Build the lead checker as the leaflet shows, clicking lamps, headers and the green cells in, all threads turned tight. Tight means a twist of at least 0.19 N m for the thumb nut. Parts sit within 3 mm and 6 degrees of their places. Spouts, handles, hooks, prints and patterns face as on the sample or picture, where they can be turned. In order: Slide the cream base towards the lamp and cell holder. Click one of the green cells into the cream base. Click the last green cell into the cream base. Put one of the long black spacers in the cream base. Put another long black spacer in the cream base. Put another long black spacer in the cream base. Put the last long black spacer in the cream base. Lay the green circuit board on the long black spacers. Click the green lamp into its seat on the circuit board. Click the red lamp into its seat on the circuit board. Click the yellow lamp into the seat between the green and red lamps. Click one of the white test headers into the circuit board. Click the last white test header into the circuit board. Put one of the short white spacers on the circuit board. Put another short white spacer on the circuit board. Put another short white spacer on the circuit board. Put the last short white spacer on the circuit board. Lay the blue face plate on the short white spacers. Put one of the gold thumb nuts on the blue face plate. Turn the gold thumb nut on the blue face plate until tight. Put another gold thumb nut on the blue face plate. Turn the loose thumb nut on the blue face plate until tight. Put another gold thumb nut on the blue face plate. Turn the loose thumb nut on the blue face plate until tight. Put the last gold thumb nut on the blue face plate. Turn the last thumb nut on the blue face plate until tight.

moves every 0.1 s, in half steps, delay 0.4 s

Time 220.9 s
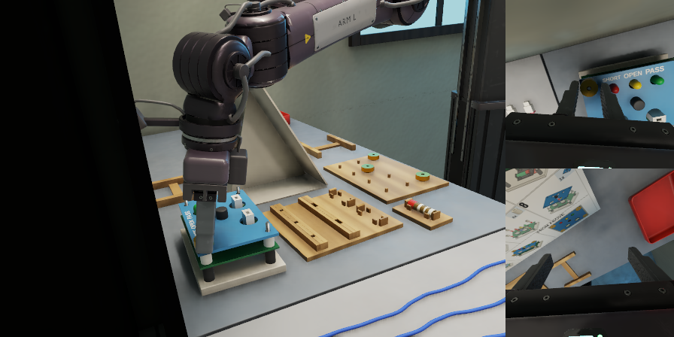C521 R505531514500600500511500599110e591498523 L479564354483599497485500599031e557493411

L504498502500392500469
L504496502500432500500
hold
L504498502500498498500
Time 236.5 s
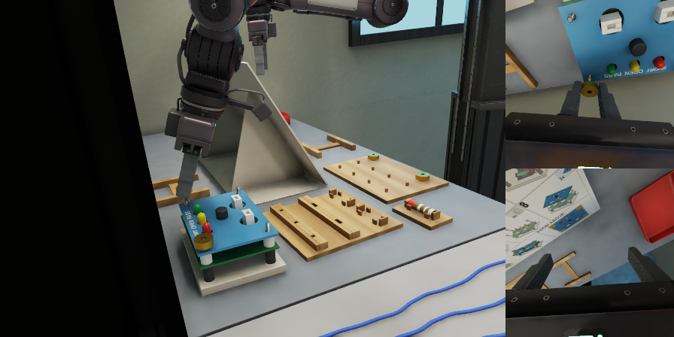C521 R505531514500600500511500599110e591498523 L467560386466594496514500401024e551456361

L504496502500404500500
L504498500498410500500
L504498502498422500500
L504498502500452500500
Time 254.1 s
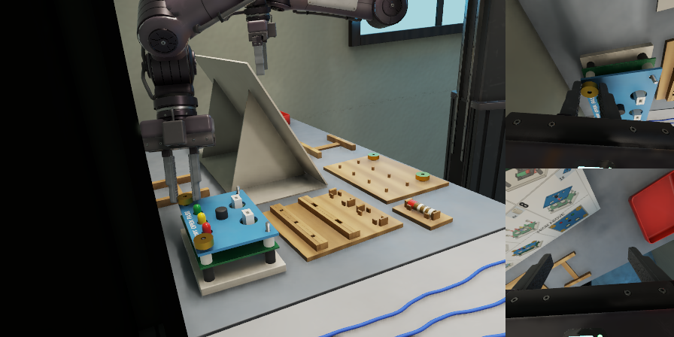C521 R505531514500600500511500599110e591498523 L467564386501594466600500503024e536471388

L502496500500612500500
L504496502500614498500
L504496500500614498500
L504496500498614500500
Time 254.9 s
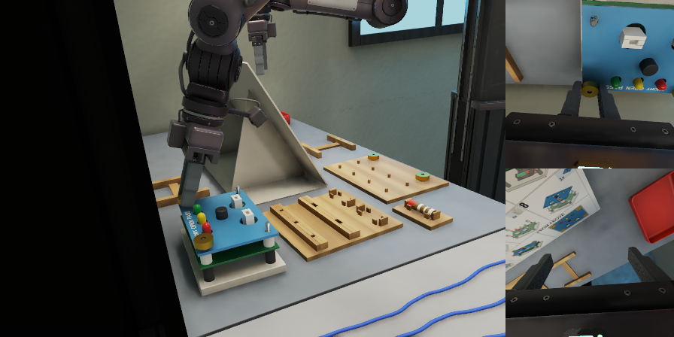C521 R504531514500600500511500599110e591498523 L467564386467594494518500402023e549458363

L504496498498564500508
L504496498500522500500
L504496500
L504496502500492502500
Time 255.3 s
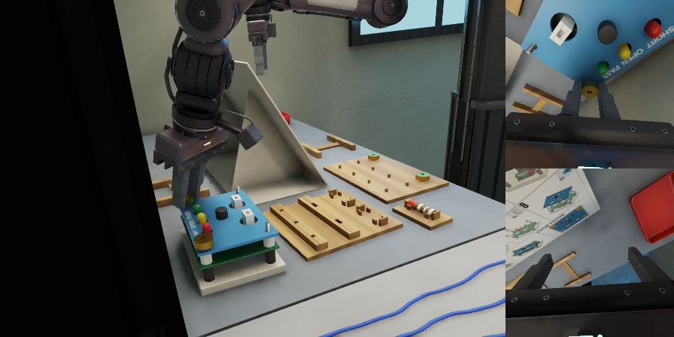C521 R505531514500600500511500599110e591498523 L467564386474594522437501423023e545454363

L504498502498452502500
L504500502498410500500
L502498502500392500500
L500496502500388500500
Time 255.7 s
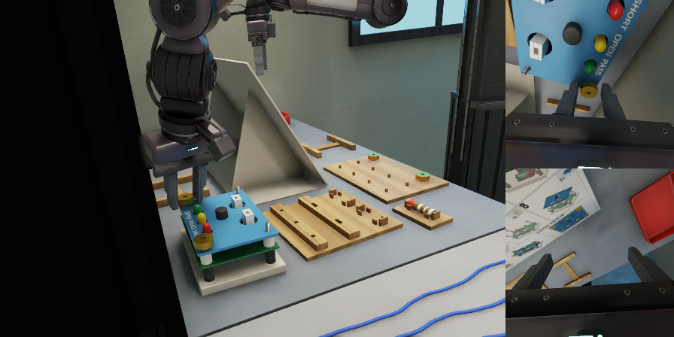C521 R504531514500600500511500599110e591498523 L467564386481594529417501444031e541453366

L500496502500386500500
L502498502500386502500
L502500500498388502500
L502498502498388500500
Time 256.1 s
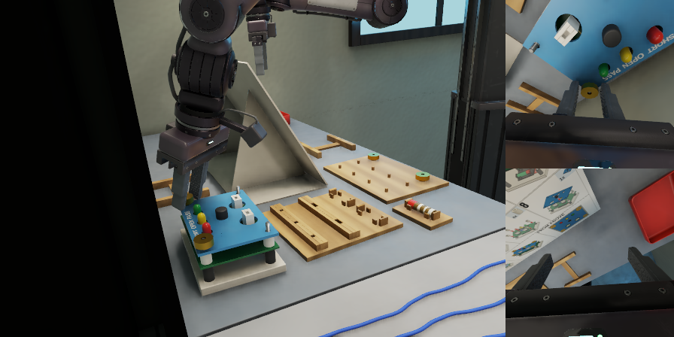C521 R505531514500600500511500599110e591498523 L467564386469594513460500408031e549454362

L502496500500388500500
L502498500500388500500
L502498500498386500500
L504498502498394500469
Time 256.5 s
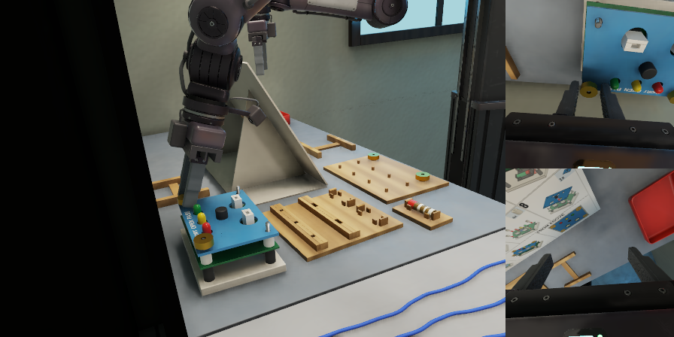C521 R504531514500600500511500599110e591498523 L467564386469594485544500410031e548461366

L506498504500436500500
L506498504500478500500
hold
hold
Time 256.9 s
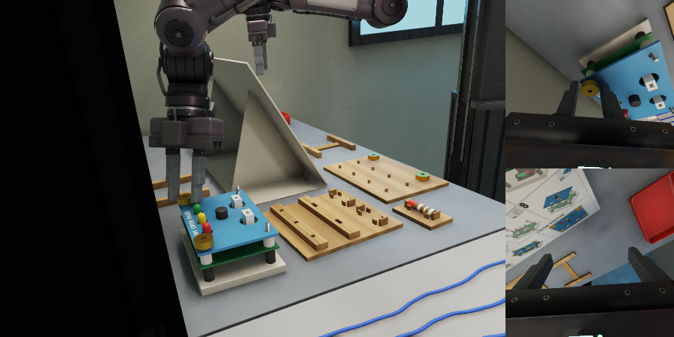C521 R504531514500600500511500599110e591498523 L467564385491594467597500475031e540470381

hold
L502496500500508500500
L502496500500548500500
L502496500500590502500
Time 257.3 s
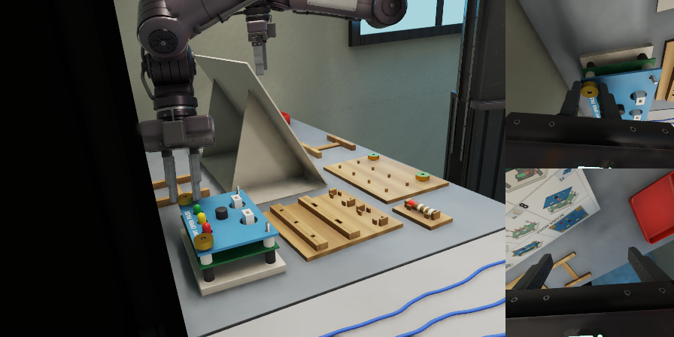C521 R504531514500600500511500599110e591498523 L467564386501594466600500504025e536471388

L502496500500610500500
L502496500500612500500
L502496500500612500500
L504496500498614498500
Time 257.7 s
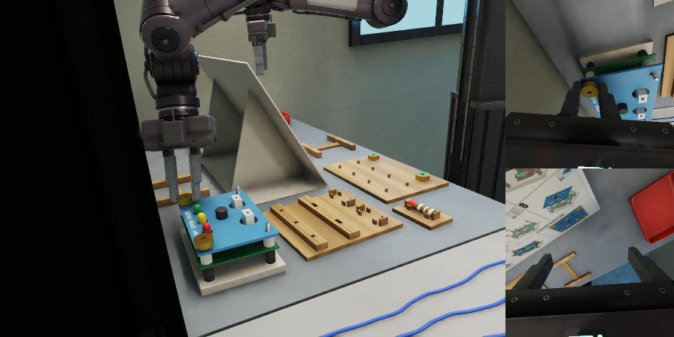C521 R504532514500600500511500599110e591498523 L467564386496594466599500488024e538471384

L504496500498614500500
L504496500500614500500
L504496500500614500500
L504496500498612500500
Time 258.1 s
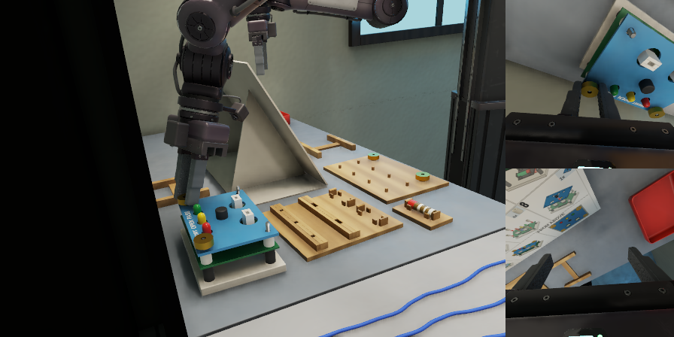C521 R505531514500600500511500599110e591498523 L467564386472594481557501418023e547462368

L504496500498612500500
L504496500500606500510
L504496500500566500508
hold
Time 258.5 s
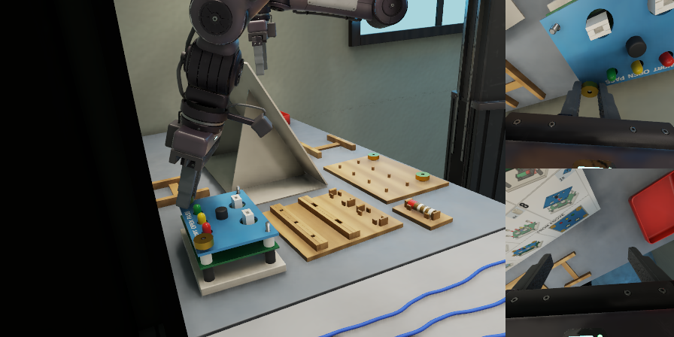C521 R504531514500600500511500599110e591498523 L467564386467594509475500403023e549455362

L502496498498504500500
L502496500498494500500
L502498502500452500500
L502500502500410500500
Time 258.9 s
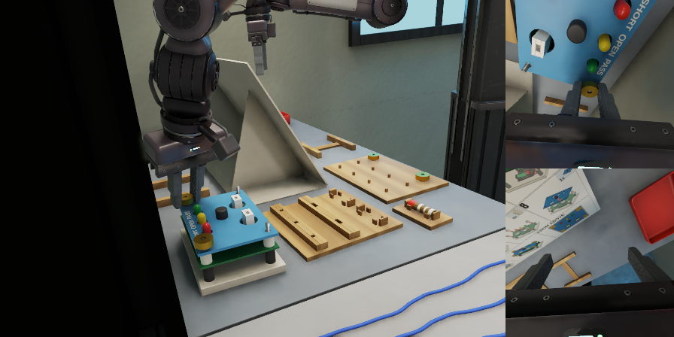C521 R504532514500600500511500599110e591498523 L467564386481594528418501443025e542453366

L504498502498392502500
L502494502498388502500
L502496502500386502500
L500498504500386502500
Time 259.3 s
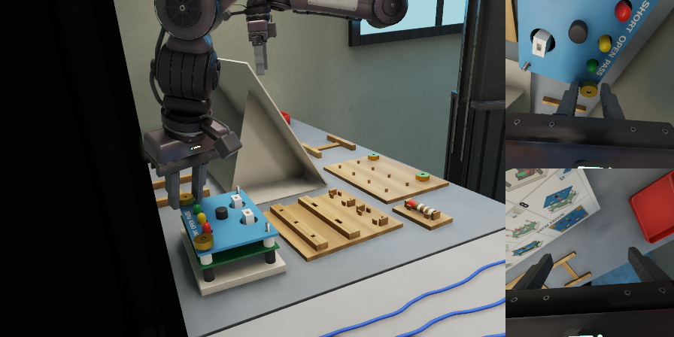C521 R504531514500600500511500599110e591498523 L467564386477594525427501432031e544453364

L500500502500388500500
L502498500500388500500
L504498498498386500500
L502496500498386500500
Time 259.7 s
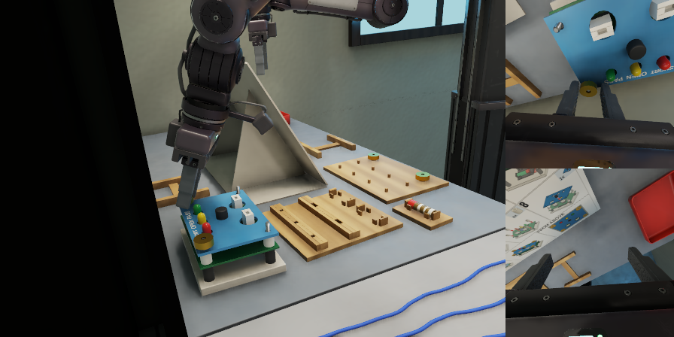C521 R505531514500600500511500599110e591498523 L467564386466594499502500400031e550457362

L502496502500388500500
L504498502500396500469
L506498504498436500500
L506498504498478500500
